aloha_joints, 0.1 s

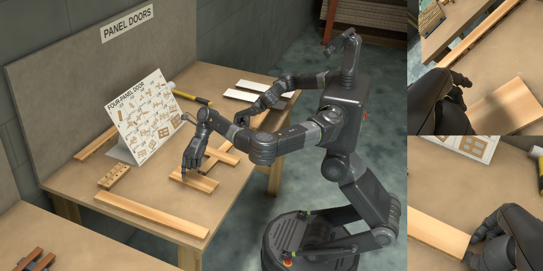R joints 71 18 -80 113 32 -88 99, 443 64 15, 3 31 -95, 100 -7 0, 4, tips 15 33 125, 16 60 125, 7 43 74, -10 40 66, -22 39 60. L joints 102 62 -102 93 60 -101 113, 493 477 71, 0 0 -100, -8 -100 0, 71, tips 15 12 123, 15 -106 124, 6 -44 74, -10 -40 66, -22 -39 60. Torso joints 268. Base. Camera -97 1596 1100, 36 -74 -57, -90 -44 1
[1.789, 1.089, -1.779, 1.617, 1.049, -1.767, 1.973, 0.74, 0.015, 0.012, 0.123, 0.015, -0.106, 0.124, 0.006, -0.044, 0.074, -0.010, -0.040, 0.066, -0.022, -0.039, 0.060, 1.239, 0.306, -1.399, 1.976, 0.561, -1.533, 1.734, 0.04, 0.015, 0.033, 0.125, 0.016, 0.060, 0.125, 0.007, 0.043, 0.074, -0.010, 0.040, 0.066, -0.022, 0.039, 0.060, 0.268, 0.000, 0.000, 0.000]

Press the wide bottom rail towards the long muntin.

[1.789, 1.098, -1.778, 1.624, 1.047, -1.755, 1.958, 0.72, 0.015, 0.008, 0.124, 0.015, -0.101, 0.125, 0.006, -0.043, 0.075, -0.010, -0.040, 0.066, -0.021, -0.039, 0.060, 1.239, 0.306, -1.399, 1.976, 0.561, -1.533, 1.734, 0.04, 0.015, 0.033, 0.125, 0.016, 0.060, 0.125, 0.006, 0.044, 0.074, -0.010, 0.041, 0.065, -0.022, 0.040, 0.059, 0.268, 0.000, 0.000, 0.000]
